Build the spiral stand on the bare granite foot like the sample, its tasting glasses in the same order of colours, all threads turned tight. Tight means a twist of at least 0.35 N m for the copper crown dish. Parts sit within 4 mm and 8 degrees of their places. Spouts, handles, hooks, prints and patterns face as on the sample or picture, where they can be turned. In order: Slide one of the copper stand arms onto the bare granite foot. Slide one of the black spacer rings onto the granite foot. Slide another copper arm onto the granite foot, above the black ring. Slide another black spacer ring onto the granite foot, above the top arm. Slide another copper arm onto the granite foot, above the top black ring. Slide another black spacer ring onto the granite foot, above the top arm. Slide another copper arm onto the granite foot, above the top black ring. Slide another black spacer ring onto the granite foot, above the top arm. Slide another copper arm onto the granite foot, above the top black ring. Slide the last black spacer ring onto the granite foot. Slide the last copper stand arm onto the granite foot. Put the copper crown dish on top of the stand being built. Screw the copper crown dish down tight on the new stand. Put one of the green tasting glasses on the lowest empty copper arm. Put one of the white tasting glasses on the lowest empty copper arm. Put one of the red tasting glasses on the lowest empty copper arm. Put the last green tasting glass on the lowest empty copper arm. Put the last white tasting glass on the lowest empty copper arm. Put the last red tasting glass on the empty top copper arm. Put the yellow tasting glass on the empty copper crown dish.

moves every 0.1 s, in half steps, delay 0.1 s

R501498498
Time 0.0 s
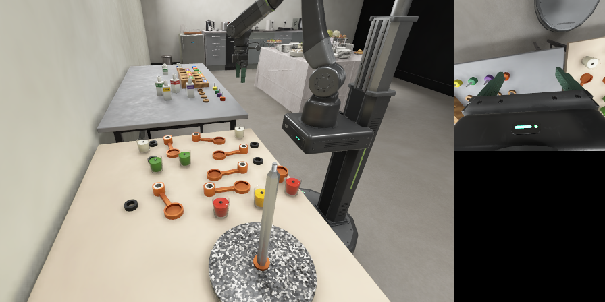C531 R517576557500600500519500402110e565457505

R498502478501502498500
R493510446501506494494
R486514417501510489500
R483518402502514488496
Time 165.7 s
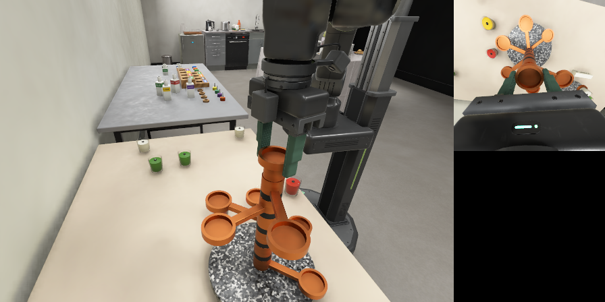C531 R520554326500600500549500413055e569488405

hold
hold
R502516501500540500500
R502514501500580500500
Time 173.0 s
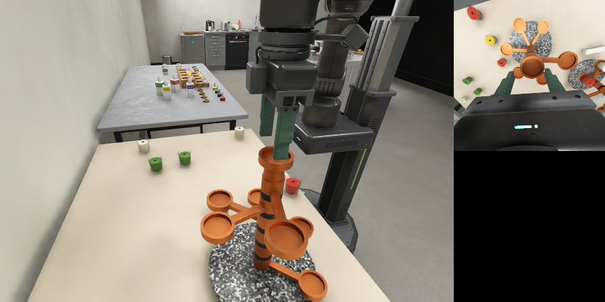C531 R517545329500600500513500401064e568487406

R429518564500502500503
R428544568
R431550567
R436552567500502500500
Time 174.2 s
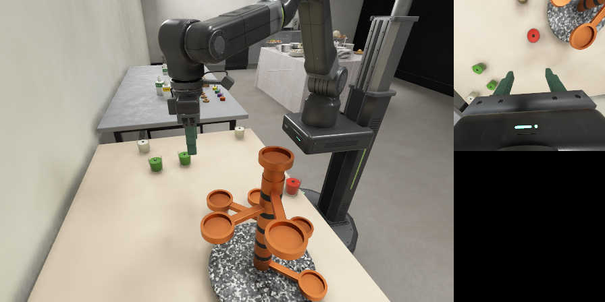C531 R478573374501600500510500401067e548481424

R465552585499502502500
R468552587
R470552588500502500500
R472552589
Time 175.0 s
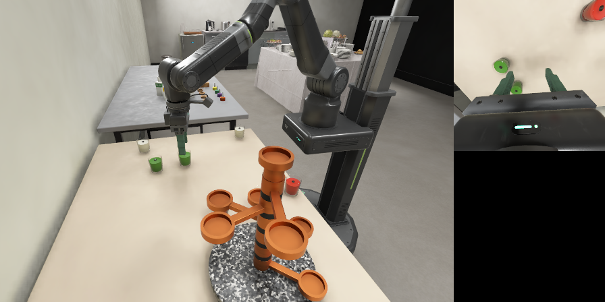C531 R464596411500600500508500400067e535483437

R482550591500502500500
R487542577
R491532561
R497518535
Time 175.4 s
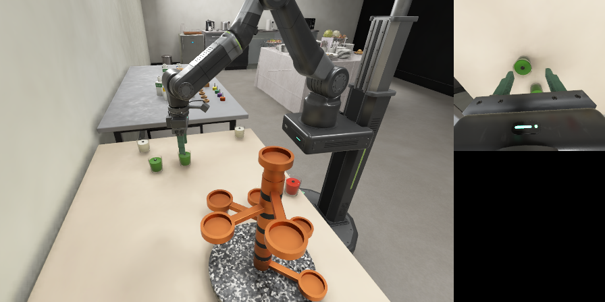C531 R460607429501600500508500400067e528486444

hold
hold
hold
hold
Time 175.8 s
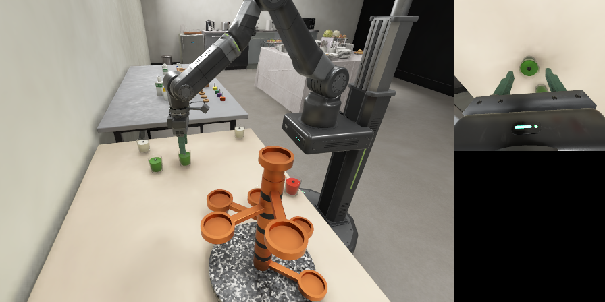C531 R460608432500600500507500400067e526486446

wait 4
R500526500
R500552500
R502556501
R502538501
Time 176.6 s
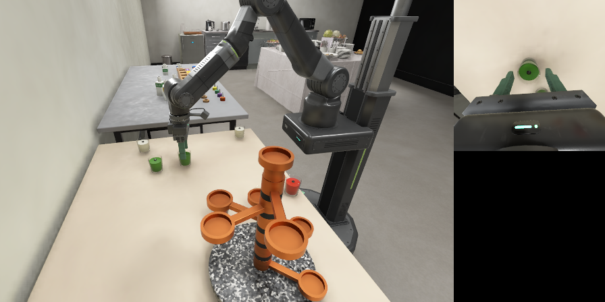C531 R460615432500600500507500400067e524490445

R504520502
hold
hold
R502498501500500500468
hold
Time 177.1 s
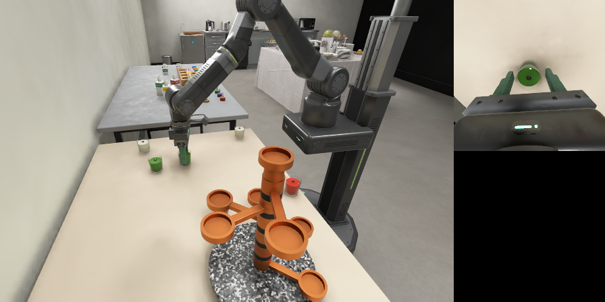C531 R460619432500600500507500400067e522493444

hold
hold
hold
hold
hold
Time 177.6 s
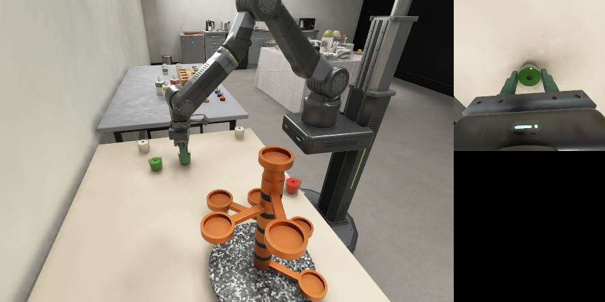C531 R460619432500600500507500400048e522493444

hold
R501466503499500502490
R503432499499500502490
R517412486500500500490
R537418470
R556436451
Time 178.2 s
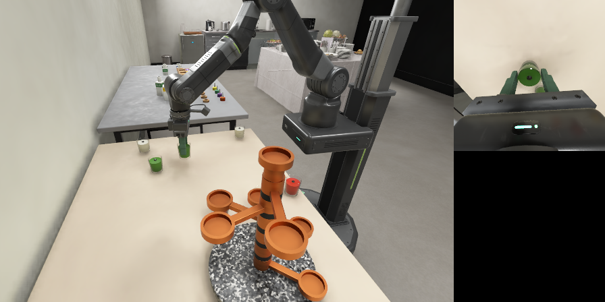C531 R461608431500600500507500400048e527486445

R573456437
R580468432
R580468430
R579468431
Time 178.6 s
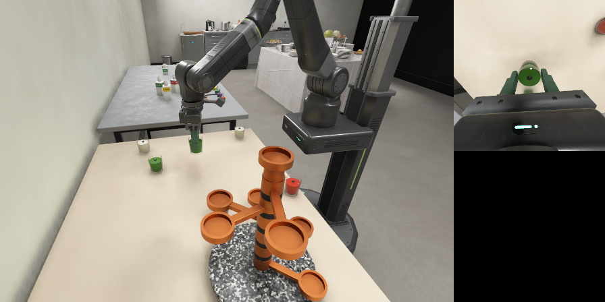C531 R475597418500600500507500400048e540476442

R580470432
R580470430
R580472430
R578474429498502499500
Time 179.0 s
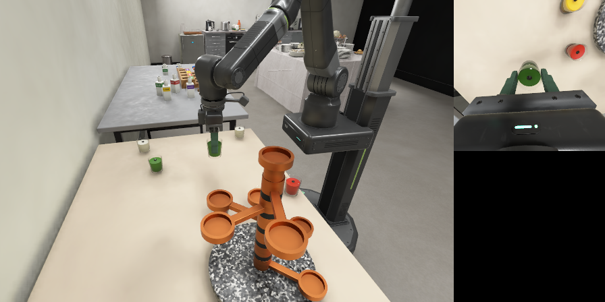C531 R492591403500600500507500400048e552471437

R578474429
R576476428
R575476425500502500500
R575478422
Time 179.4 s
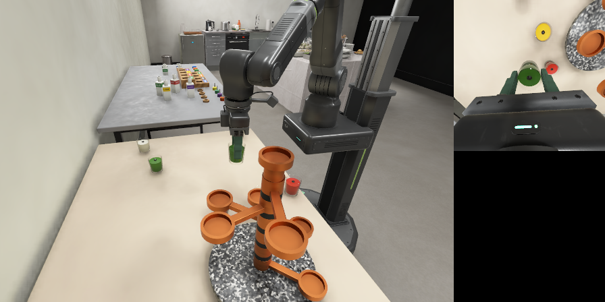C531 R509586387500600500507500400048e563468433

R573482421498502499500
R571486420498502499500
R568488418498504499500
R565492415500504500500
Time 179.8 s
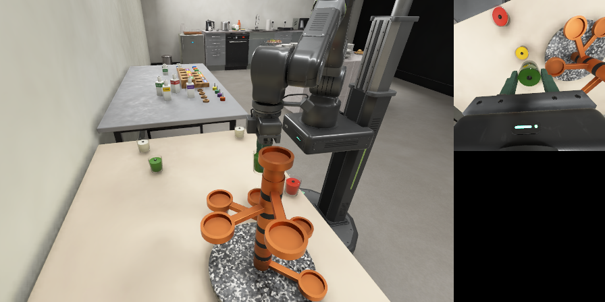C531 R524583369500600500505500400048e572468427

R564496412500504500500
R559502409498506499500
R553508408498506499500
R543518405498508499500
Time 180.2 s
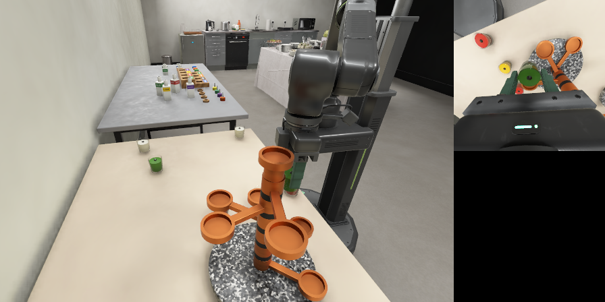C531 R538582350500600500501500400048e578473417

R535526403500508500500
R520532401500506500500
R507538404498506499500
R494554415
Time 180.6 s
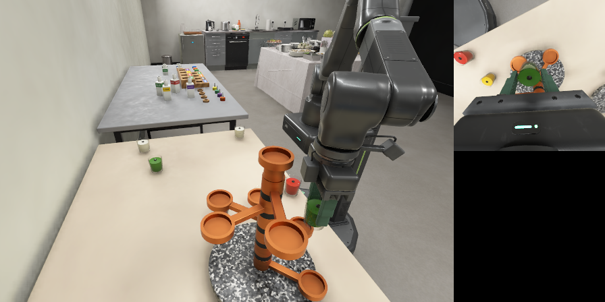C531 R545587328500600501496501400048e580486403

R486566431
R486570458
R493562484
R496536498499502502500
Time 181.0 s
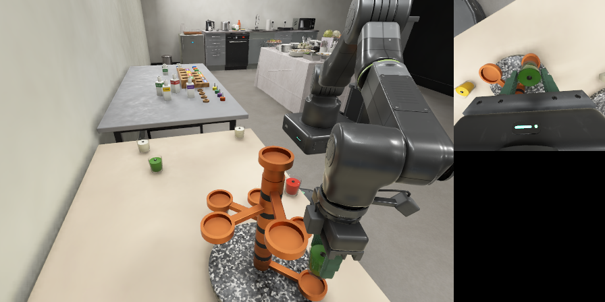C531 R544601313501600501494501400048e578504390

R499510502
hold
hold
hold
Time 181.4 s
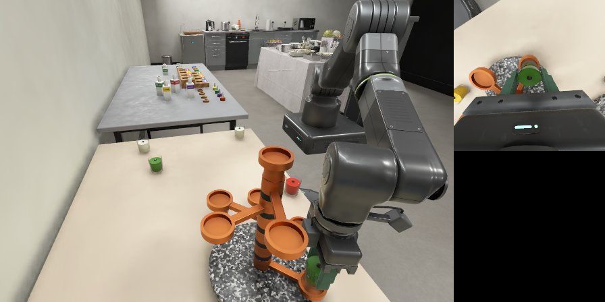C531 R543606313500600500493500400048e578507389

hold
hold
R500498504
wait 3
R501508503
R501518503
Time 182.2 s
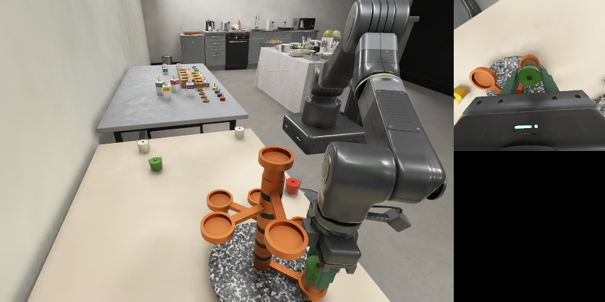C531 R543606313500600500493500400048e578507389

R501522503
R501518503498500499512
hold
R501500503
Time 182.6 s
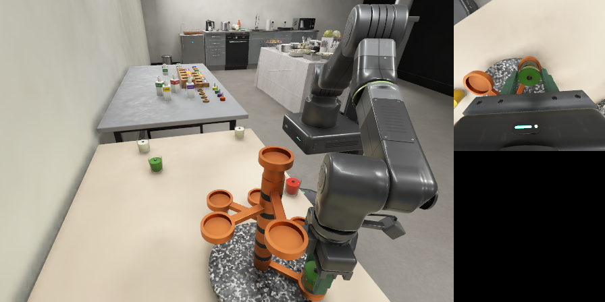C531 R543611313501600500493500400048e577509388

hold
R502498501
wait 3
R501464503
R501430507
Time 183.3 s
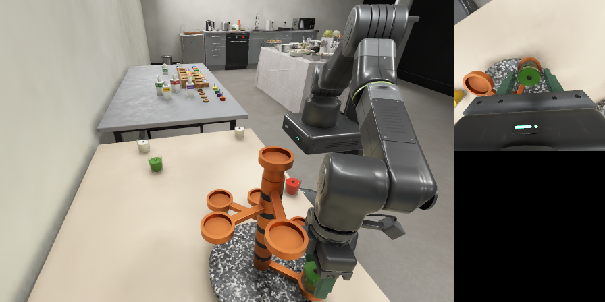C531 R543611313501600500493500400060e577509388

R502414529500502500500
R506422556500504500500
R509444583500508500500
R509472603500510500503
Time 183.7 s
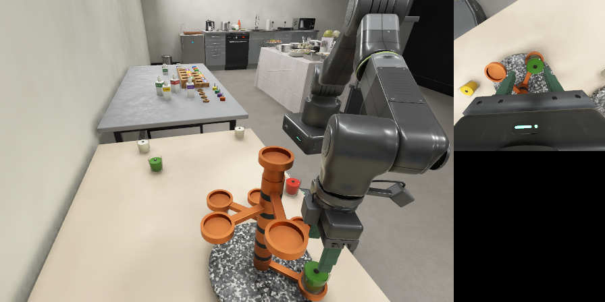C531 R544596319501600500492500400060e579496395

R510494610502512501500
R509504612502512501500
R507510611500510500500
R505510612501510498500
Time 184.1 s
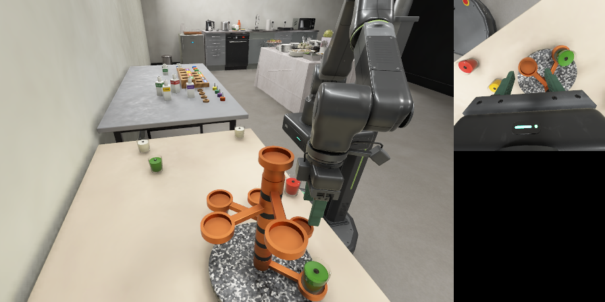C531 R546593341500600500483500401063e580480408

R500508612501512498500
R498508611501512498500
R496510612499512497503
R494510611499512497500
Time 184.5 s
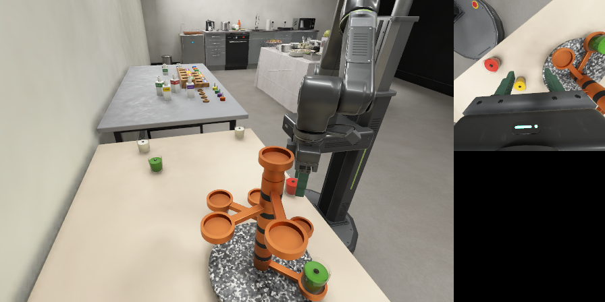C531 R546595365501600499475500403063e580470420

R491510612499512497500
R490510611500510496500
R485510610500510496500
R483508609499512497500
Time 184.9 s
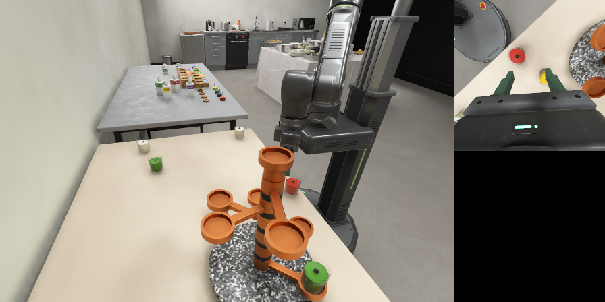C531 R544598389504600498467500406066e578464431

R483510609499512497500
R481510610498512495500
R477510608498510495500
R475510607498510495500
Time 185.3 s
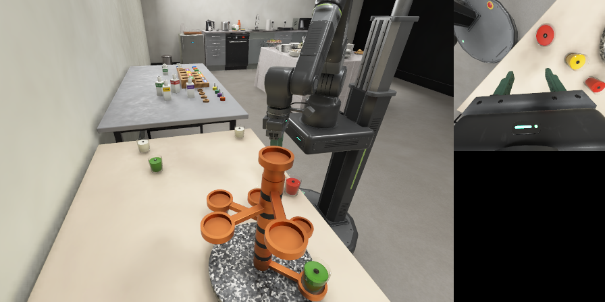C531 R540600412507600496459499409066e573460441

R474510609498512495500
R473510608498512495500
R471510607498512495500
R469510606498510495500
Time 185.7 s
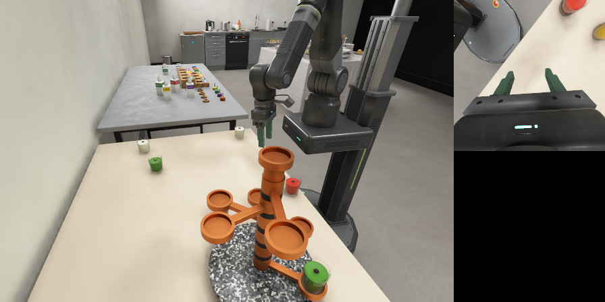C531 R534602435511599493451499413066e565459451

R466510607498510495500
R465510606498512495500
R464510603497512494500
R464510603497510494500
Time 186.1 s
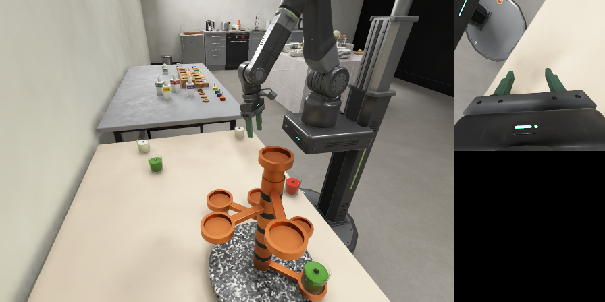C531 R527604458514598490444500417066e555461462

R459510603497510494500
R461510600497510494500
R464508585497510494500
R472506567497508496500
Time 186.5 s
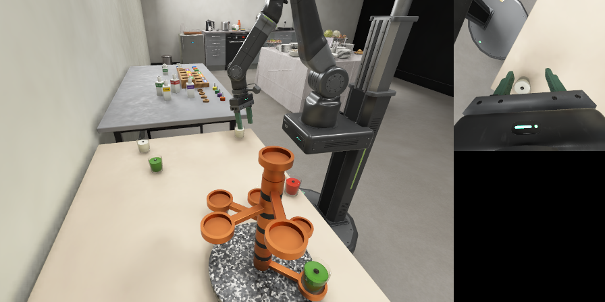C531 R519607480518597485437500422066e544465476

R484504537
hold
R500500500
hold
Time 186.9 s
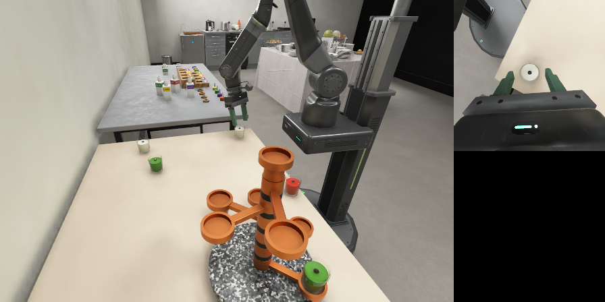C531 R515608489520596483435500424066e540467483

hold
hold
R504498497
R502500496
R502500496
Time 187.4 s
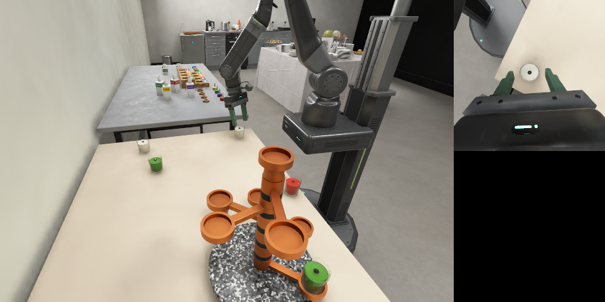C531 R515608489520597483435500424066e540467483

hold
hold
hold
R502526501
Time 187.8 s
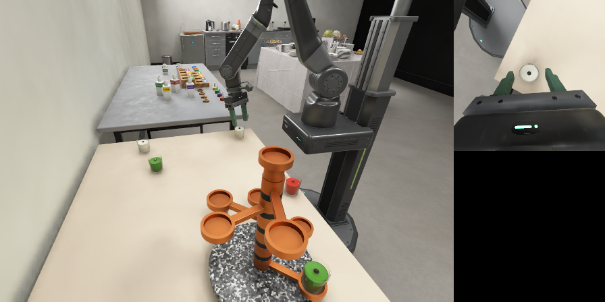C531 R515608489519597483435500424066e540467482

R502552501
R502556501
R502540501
R503520499
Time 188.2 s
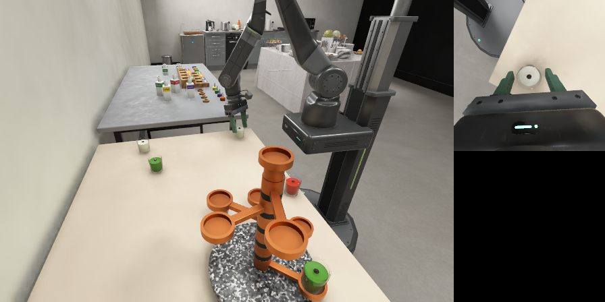C531 R515617489520597483435500424066e532473483

R501506498
hold
R502498501500500500469
hold
hold
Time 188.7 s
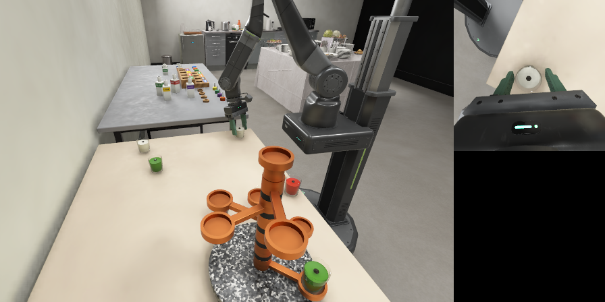C531 R515619489520597483435500424066e530475483

hold
hold
hold
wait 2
R501466498
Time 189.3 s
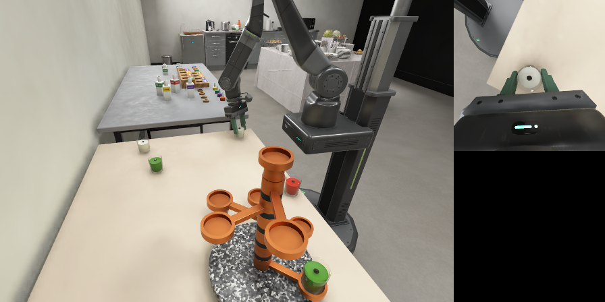C531 R515619489520597483435500424048e530475483

R503434495
R509420475
R511426451500502500500
R516450422
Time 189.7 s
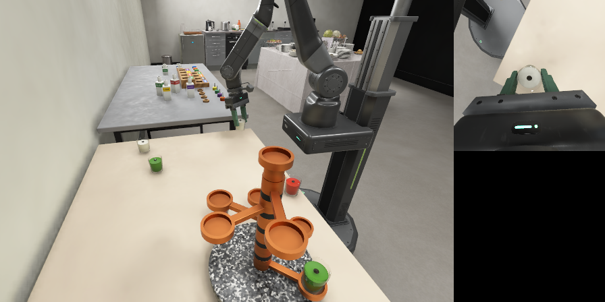C531 R516606485519597483435500424048e540467481

R520476401498502499500
R520488392498502499500
R522490393500504500500
R523490392
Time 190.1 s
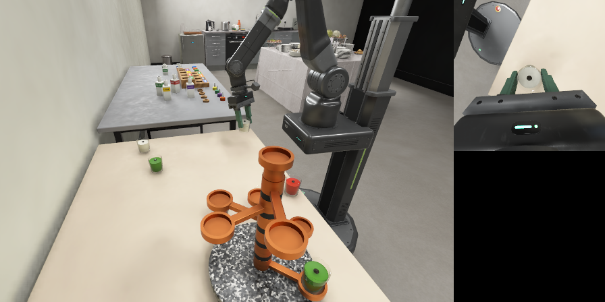C531 R520601465519597483433500425048e550462471

R523490392
R520490392498502499500
R520490392
R520490392497502501500
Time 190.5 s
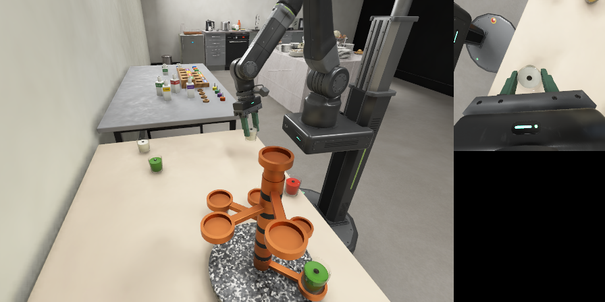C531 R524599441519597483432501427048e557460460

R521490391497504501500
R520490392
R520490392
R520490392498502499500
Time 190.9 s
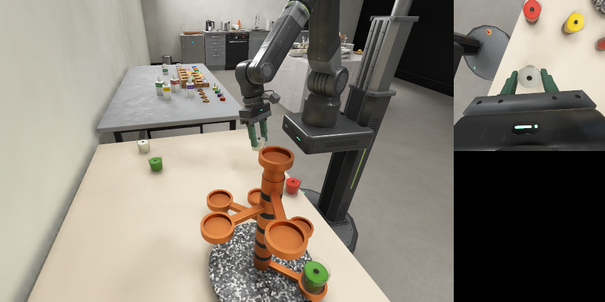C531 R529597418519597483431500428048e563461450

R520490392
R520490392498504499500
R520490392
R519490394499502502500
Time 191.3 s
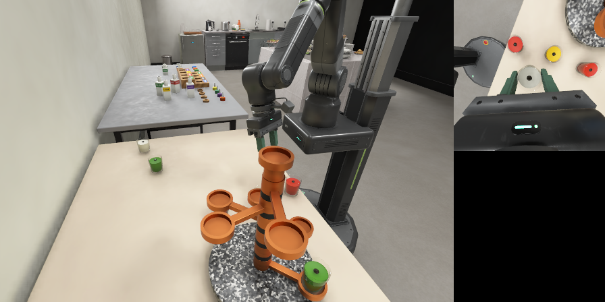C531 R533595395519597482429501429048e567463440

R521490395499502502500
R522488393
R521490395498502499500
R521490395
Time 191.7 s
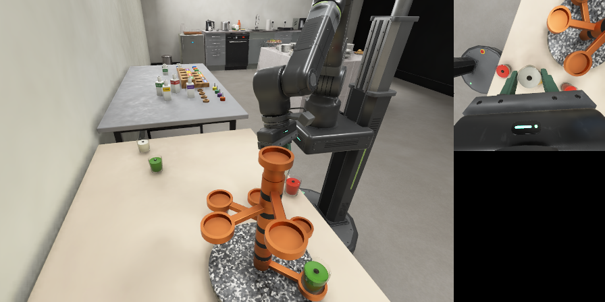C531 R538593371518597482429500430048e570467430

R521488395498502499500
R521490395497504501500
R518494400
R516512422
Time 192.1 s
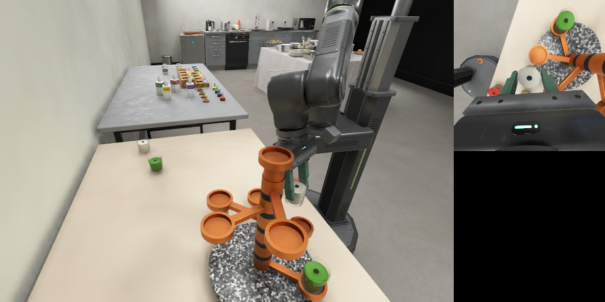C531 R542591348518597481427500431048e573473419

R510528448500502500500
R506524476
hold
hold
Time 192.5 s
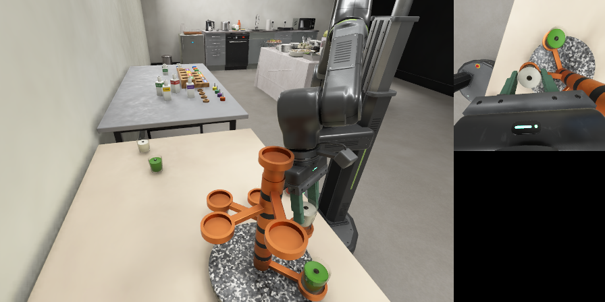C531 R544596338518597481427500432048e573480411

hold
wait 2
R500498504
hold
hold
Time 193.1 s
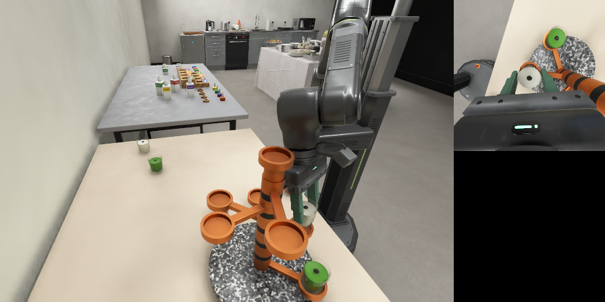C531 R544596339518597481427500432048e573480411

R501496503
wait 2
R501510503
R501520503
R502522501
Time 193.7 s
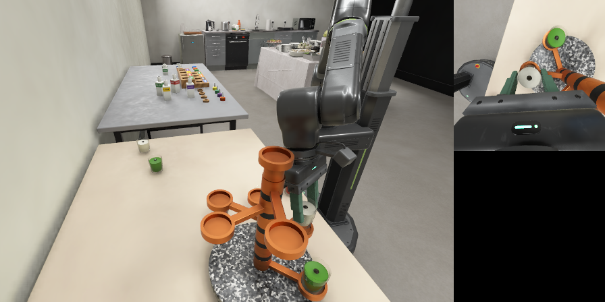C531 R544596339518597481427500432048e573480411

R502516501500500500512
R501508503
R501502503
hold
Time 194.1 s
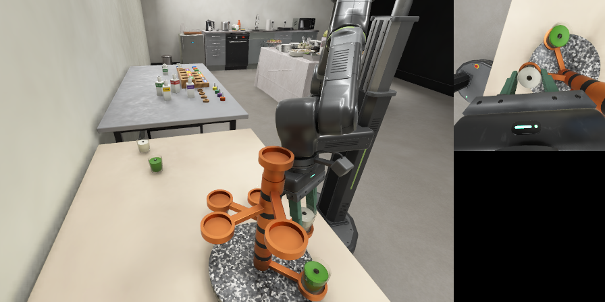C531 R544600339518597481427500432048e572482409

hold
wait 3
R496470507
R491442516
R492432539498502499500
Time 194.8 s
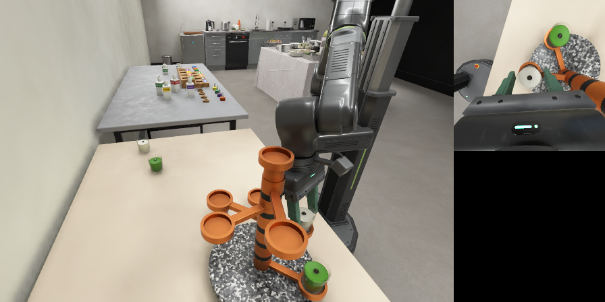C531 R543599339518597481427500432060e572481410

R498444563500506500503
R509474580500506500500
R517508589500506500504
R521532591
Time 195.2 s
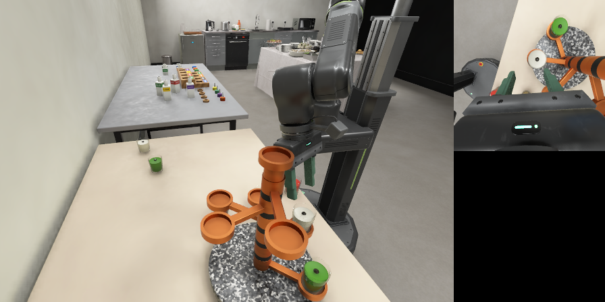C531 R543588351517596480425500434060e574471421

R522540589500504500500
R523544588500504500500
R524546586502504501503
R524546586502504501500
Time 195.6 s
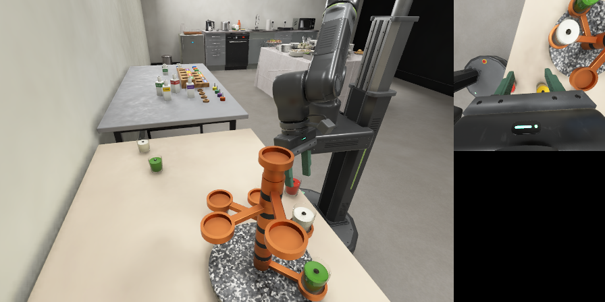C531 R547596370516596479422500437064e575467428

R523544583500504500500
R521538571500504500500
R516530554
R508516532500502500500
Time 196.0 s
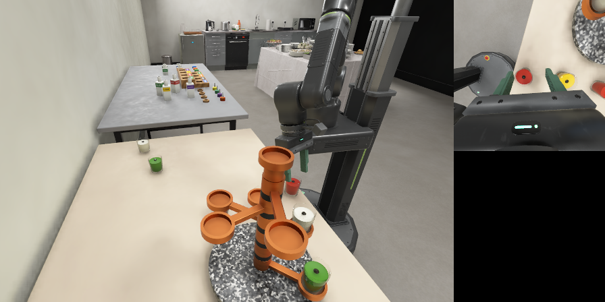C531 R552606387516597479421500439067e574466429

R502504513
hold
hold
R500526500
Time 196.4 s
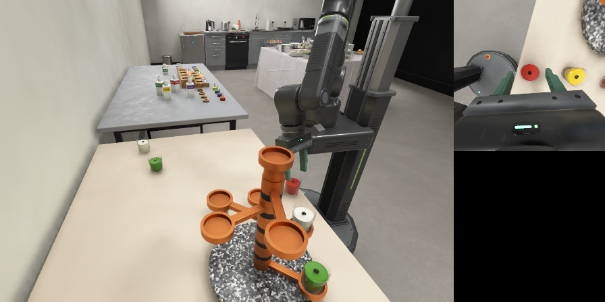C531 R553608391515597479420500440067e574466429

R500552500
R502556501
R501540503
R501520503500500500500
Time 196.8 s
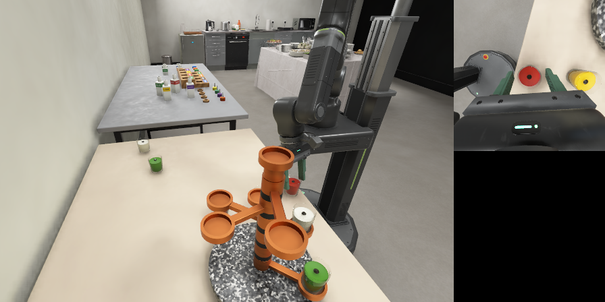C531 R553617391515597479420500440067e570472423

hold
hold
R501500503500500500468
hold
hold
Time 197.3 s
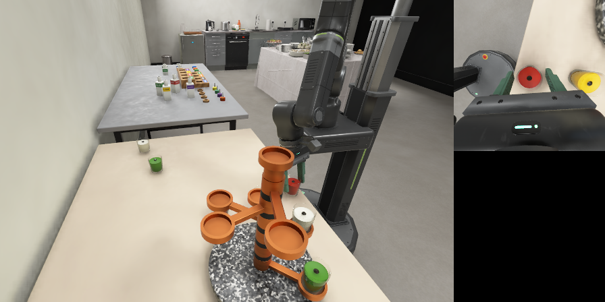C531 R553619391516597479420500440067e569474421

R500498500
hold
hold
R501498503
